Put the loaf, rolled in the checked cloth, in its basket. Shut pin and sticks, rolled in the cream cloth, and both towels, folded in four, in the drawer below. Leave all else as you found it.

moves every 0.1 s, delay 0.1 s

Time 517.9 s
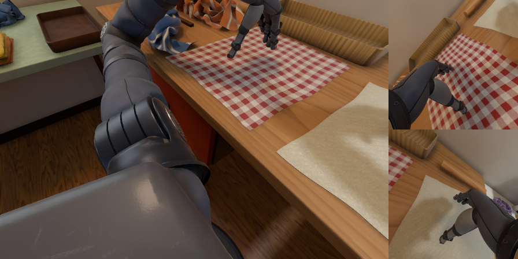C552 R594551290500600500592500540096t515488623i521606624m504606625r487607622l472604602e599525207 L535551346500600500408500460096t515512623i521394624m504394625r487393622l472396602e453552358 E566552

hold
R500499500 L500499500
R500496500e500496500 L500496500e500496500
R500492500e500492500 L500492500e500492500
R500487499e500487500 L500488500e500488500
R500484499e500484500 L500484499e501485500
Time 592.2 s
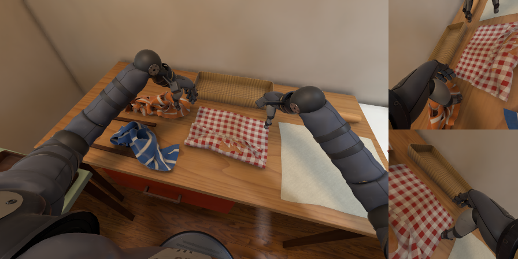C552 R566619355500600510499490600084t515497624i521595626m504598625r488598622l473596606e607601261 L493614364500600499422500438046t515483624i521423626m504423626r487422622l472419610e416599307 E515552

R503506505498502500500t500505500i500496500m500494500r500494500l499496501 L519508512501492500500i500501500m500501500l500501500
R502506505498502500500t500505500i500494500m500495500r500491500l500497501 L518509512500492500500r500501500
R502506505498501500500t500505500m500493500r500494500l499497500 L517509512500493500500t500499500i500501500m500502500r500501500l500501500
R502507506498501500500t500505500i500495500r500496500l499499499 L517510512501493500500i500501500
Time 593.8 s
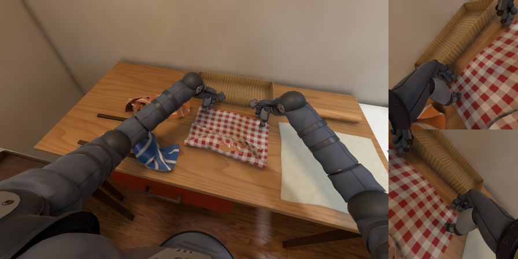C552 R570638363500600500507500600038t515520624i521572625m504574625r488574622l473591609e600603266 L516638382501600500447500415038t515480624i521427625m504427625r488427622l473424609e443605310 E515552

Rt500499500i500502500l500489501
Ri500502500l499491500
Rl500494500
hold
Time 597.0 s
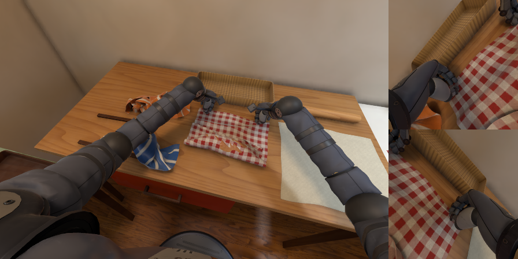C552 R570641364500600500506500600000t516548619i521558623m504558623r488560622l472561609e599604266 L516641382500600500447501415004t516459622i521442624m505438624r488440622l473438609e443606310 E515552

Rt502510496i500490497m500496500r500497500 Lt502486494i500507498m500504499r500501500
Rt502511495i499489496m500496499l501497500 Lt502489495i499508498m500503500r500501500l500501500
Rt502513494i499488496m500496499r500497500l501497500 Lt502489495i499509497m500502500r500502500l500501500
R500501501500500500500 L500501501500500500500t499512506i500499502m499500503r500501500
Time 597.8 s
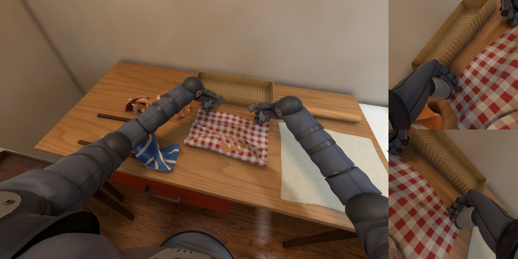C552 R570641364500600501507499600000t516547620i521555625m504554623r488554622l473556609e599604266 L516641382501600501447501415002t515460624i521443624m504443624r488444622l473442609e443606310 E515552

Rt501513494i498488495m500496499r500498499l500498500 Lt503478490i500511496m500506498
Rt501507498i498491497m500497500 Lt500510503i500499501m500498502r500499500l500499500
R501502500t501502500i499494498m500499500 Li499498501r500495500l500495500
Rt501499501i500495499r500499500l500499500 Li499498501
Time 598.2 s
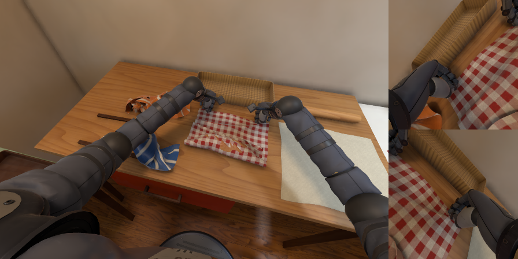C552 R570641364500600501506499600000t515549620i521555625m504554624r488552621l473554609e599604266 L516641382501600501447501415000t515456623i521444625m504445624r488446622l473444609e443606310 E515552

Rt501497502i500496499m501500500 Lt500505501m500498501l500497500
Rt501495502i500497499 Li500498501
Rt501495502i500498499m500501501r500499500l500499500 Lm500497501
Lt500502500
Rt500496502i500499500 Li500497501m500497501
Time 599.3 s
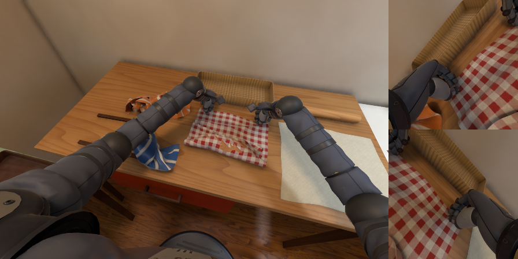C552 R570641364500600501507499600000t515540623i521555625m504555625r488552621l472553609e599604266 L516640382501600500447501415009t515464625i521441626m504440625r488441622l473439609e443606310 E515552

R500491498501500500500t500491500i500508500m500507500r500510500l500509500 L499492499501499500500t500507500i500493500m500493500r500493500l500493500
R499494497t500493500i500507500m500506500r500508500l500507500 L499493498501498500500t500504499i500498499m500498499
R500497496t500494500i500507500m500506500r500507500l500508500 L498497496t500506500i500497500m500497500r500493500l500493500
R500498496501500499500t500494500i500506500m500507500r500507500l500509500 L498498496501499500500t500505500i500497500m500497500
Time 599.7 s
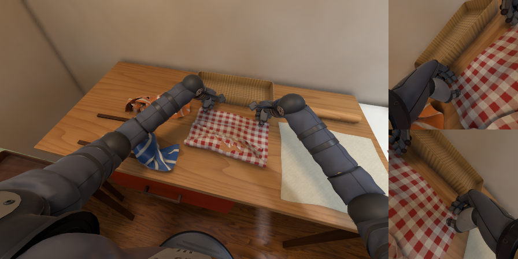C552 R570638363500600501506499600019t515529624i521564625m504564625r488564621l472564609e600604265 L516638381501600501449502414025t515472625i521432626m504432626r488434622l473432609e442606310 E515552

R500499495t500493500i500506500m500507500r500507500l500509500 L497499496501499499500t500507500i500494500m500494500r500493500l500493500
R499499494501500500500t501493500i500506500m500507500r500507500l500508500 L497499494501499499500t500506500i500495500m500494500r500494500
R499499494t501493500i500506500m500506500r500506500l500506500 L497500493t500506500i500495500m500495500r500495500l500495500
R499500494501500500500t500493500i500506500m500506500r500506500l500506500 L498500493500499500500t500506500i500495500m500495500r500495500l500495500
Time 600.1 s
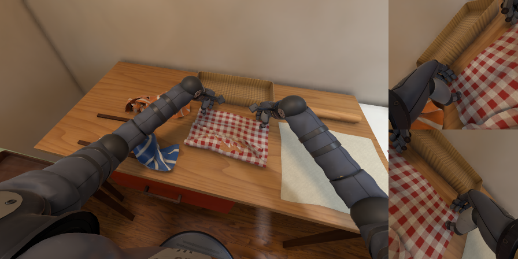C553 R570637361501600503507497600035t515522624i521572625m504573625r488573621l472575610e601604263 L514637380501600503450503413037t515479625i521427626m504427625r488426622l473424609e440607308 E515552

R500500494t500494500i500506500m500506500r500506500l500506500 L498500494500498500500t500506500i500494500m500495500r500495500l500494500
R500500495 L498500495m500496500r500496500
L498500497
R499500499t500499500
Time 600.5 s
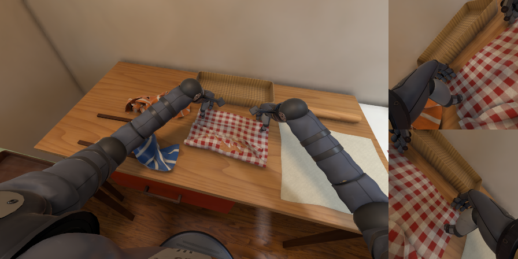C552 R570637359501600504507496600050t515515624i521579625m504580625r488580621l472582610e602605261 L514637377502600503452503412050t515486625i521420626m504421625r487420622l473418609e439609307 E515552

hold
hold
hold
R500501501 L501501500
R500503502 L501503501
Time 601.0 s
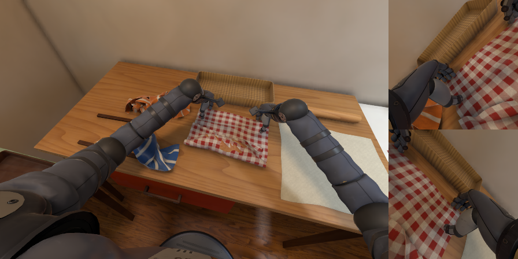C552 R569637358501600504507496600051t515514624i521580625m504580625r488581621l472583610e603605261 L513637377501600503452503412052t515487625i521420626m504420625r487420622l473417609e438609307 E515552

R500505502 L502505502501500499500
R500506503 L502505502
R500505502499500501500 L501504502
R500504502 L501503502
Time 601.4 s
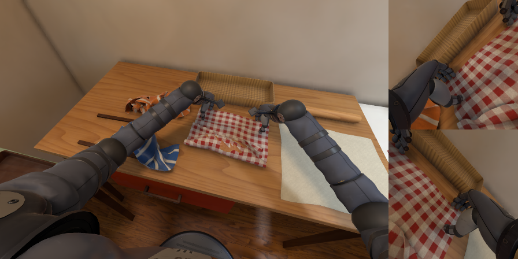C552 R569639359500600503507497600051t515514624i521580625m504580625r488581621l472583610e602606261 L514639378502600504452504412052t515487625i521420626m504420625r487420622l473417609e439609306 E515552

L501502501
hold
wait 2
R500501500 L500501500
R500502500 L500503500
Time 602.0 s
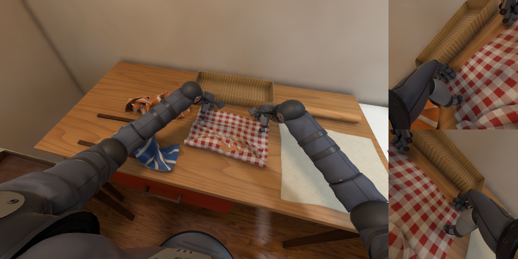C552 R569640360500600503507497600051t515514624i521580625m504580625r488581621l472583610e601606262 L514640378502600504452504412052t515487625i521420626m504420625r487420622l473417609e439609306 E515552

R500503500
R500502500 L500502499
R500503500 L500503500
L500503500
R500504500 L500504500t501500500
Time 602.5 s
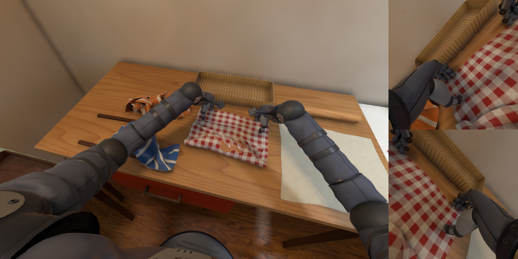C552 R570641360500600503507497600051t515514624i521580625m504580625r488581621l472583610e601606262 L515640378502600504452505412052t514486625i521420626m504420625r487420622l473417609e439609307 E515552

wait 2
Rt500502500i500497500m500497500r500497500l500497500 Lt501499500i500501500r500503500l500504500
R500504498t501507500m500499500r500494500l500494500 L499504499t501492499i500504499m500502499r500506500l500506500
R500504497t500503500m500498500r500497500l500499500 L498504498t502484498i499508499m500505499
R500505497t501500500r500496500l500496500 L498504498t502476495i499512498m500507498r500504500l500503500
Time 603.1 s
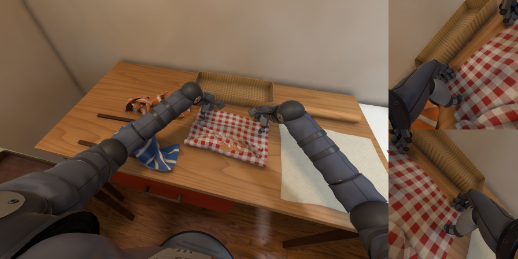C552 R569641360500600503506497600047t515516624i521577625m504579625r488577621l472579610e601606262 L514641378502600504452504412046t514483624i521423625m504421625r487424622l473422609e439610307 E515552

R500504497t501508499i500495500m500497500r500496500l501496500 L498504498t502478495i500512498m500508499r500504500l500504500
R501504496t502519497i499490499m500495499 L498502498t502480494i500513498m500509499r500506500l500506500
R501504496t503528493i499485497m500492498r500497500l500497500 L498501497t501487496i500510498m500508499r500506500l500507500
R500504496t502524493i500487497m500491498r500496500l500496500 L498502497t498516506i500496503m500499502r500503500l500502500
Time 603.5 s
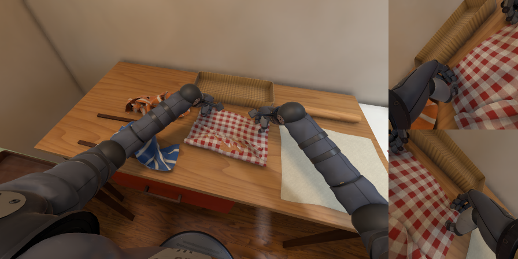C552 R569641358500600502506498600029t516528622i521570625m504575624r488573621l473575610e602606261 L513641377502600504452505412006t517456618i521438623m504431623r488430622l473428609e438610305 E515552

R500503496t501515495i500489498m500492499r500494500l500494500 L499502497t498515507i500494503m500497502r500505500l500505500
R500502496t500507499i500492499m500493500r500494500l500493500 L498502497t499503502i500499501m500500501r500505500l500505500
R500502497t500505500i500494499m500494500r500494500l500494500 L498505497t499505502i500501500m500504500
R500504497t500506499i500492499m500495500r500495500l500495499 L498505497
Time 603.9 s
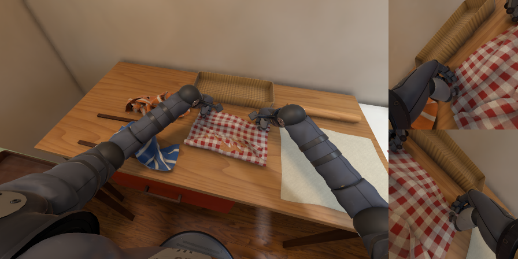C552 R569641357500600503506497600001t517546618i521560623m504565623r488566621l472568610e602607259 L513641375503600504452505412013t516462622i521436625m504432625r488436622l473434609e437611305 E515552

R500505496t501507498i500491498m500495500r500495500l500495499 L497505496t499503503i500502501m500504501r500505500l500505500
R500505495t501508497i499489497m500495500r500495500l500496500 L497505495t499503502i500503501m500504501r500506500l500505500
R500506494t501510496i499488496m500495499r500496500l500496500 L497506496t499502502i500504500m500504500r500506500l500505500
Rr500497500l500497500 Lt500500501i500506500m500506500r500506500l500505500
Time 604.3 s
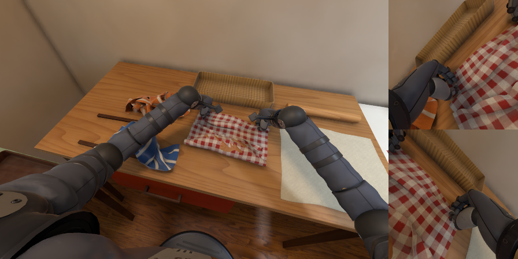C552 R569641356500600504506496600000t517547619i521560624m504559623r488560621l472562609e603607258 L512641374503600505452506413009t515461623i521439626m504437626r488441622l473439609e436611304 E515552

R501505498t501511495i500487496m500496499r500497500l500497500 L498506499i500506500m500505500r500506500l500505500
Ri500486496 Lt500500501i500506500m500505500r500506500l500505500
R501506499t501511495 Lt499499501i500507500m500506500r500506500l500506500
Rt501512494i499486495m501497499r500498500l500498500 Lt499498501i500508499m500506500r500506499l500506500
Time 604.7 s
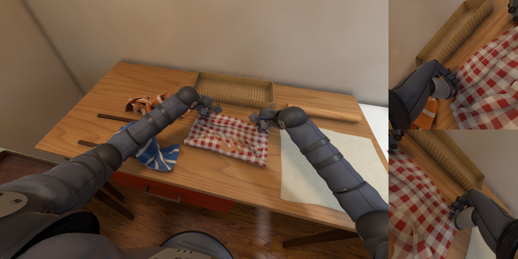C552 R569641355500600504507496600000t517547619i521559625m504557623r488556621l472559609e603608258 L512641374503600505452506413002t516460624i521443626m504442626r487448622l473445609e436612304 E515552

Rt501513494i499485495m501496499 Lt499496500i500509498m500506499l500505500
Lt499495500m500506499
Rr500499500l501499500 Lt499495500m500506500
Rt501514494m500496499r500499500l501499500 Lm500506500
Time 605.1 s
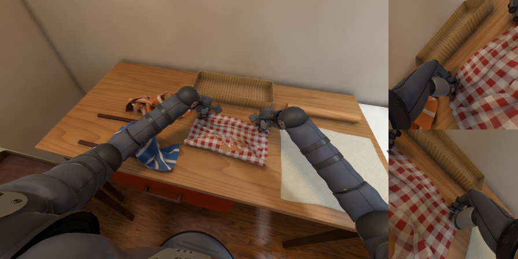C552 R569641355500600504507496600000t517547620i522559625m505556623r488555621l472557609e603608258 L512641374503600504452505413000t515457625i522448626m504449626r487453621l472451610e436612304 E515552

Ri499484494 Lt501489496i499510496m500504498
Rr500499500l500499500 Lt502477491i498515494m501506497
Rt501515493m500495498r500498500l500498500 Lt504467485i497520491m501508495
hold
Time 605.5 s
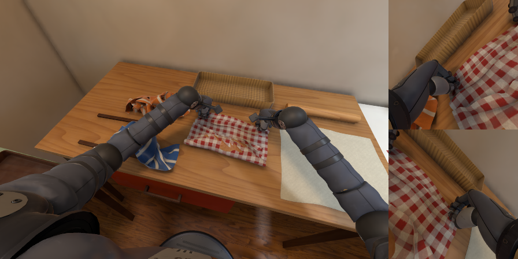C552 R569641355500600504507496600000t518547620i523559625m504555624r488554621l473556609e603608258 L512641374503600504452505413000t514454625i523449626m504452625r487453621l473451610e436612304 E515552

hold
Ri497483494
L498506501t505472486
Lt505473487i497519492r500499500
Rt501516492m500496498r500499500l500499500 L498504501t503482492i498513495m501503498r500497501l500498500
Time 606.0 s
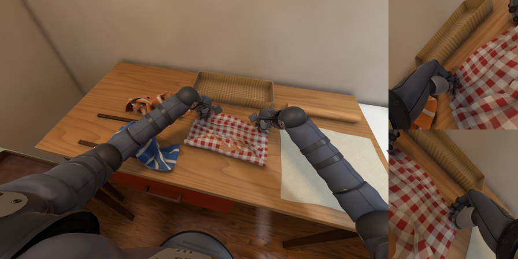C552 R569641355499600504506496600000t517547620i521559626m504554624r488552621l473554609e603608258 L512641374503600504452505413000t514452624i522449626m503452625r487453621l473451610e436612304 E515552

Ri500483493 L498501501t502496498i499505498m500499500r500496501l500496500
L499497502498500502500t501513500i500491500m500490501r500487500l499488500
L499493502t501506500i499499499m500496500r500497500l500496500
L501491501499499501500t501514500i500491500m500490501r500491500l500492500
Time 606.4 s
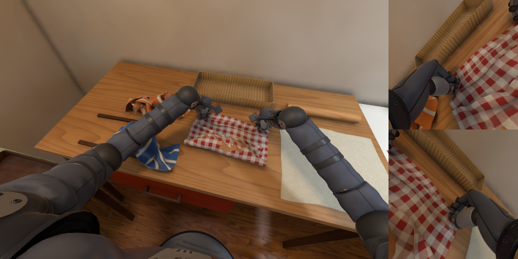C552 R569641355499600504506496600000t517547621i522558626m504554624r488551621l473553609e603608258 L512640373502600503452504412000t514455624i522447626m504450625r487448622l472446610e436611305 E515552

L501492501t500505500i499497500m500496500r500498500l500498500
L501493501499499500500t500511500i499489500m500489500r500491499l501492500
L500495500499499500500t500503500i499497499m500496500r500496500l500496500
L500496499499498501500t500510500i500489500m500489500r500489500l500492500
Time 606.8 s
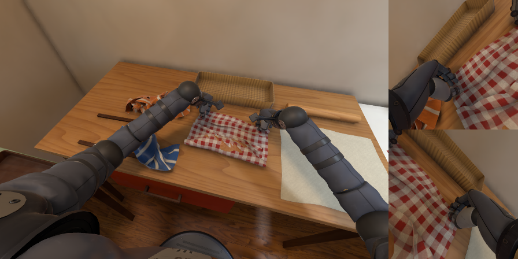C552 R569641355499600504507496600000t517547621i522558626m504554624r488551621l473553609e603608258 L512637373501600502453502412011t515466624i521440626m504440625r487440622l472439610e437610306 E515552

L500496499t500503500i500496500m500496500r500496500
L500497498500499500500t500511500i500489500m500489500r500489500l500490500
L499498497499499500500t500504500i500497500m500497500r500497500l500495500
L499499497499498500500t500511500i500490500m500490500r500490500l500489499
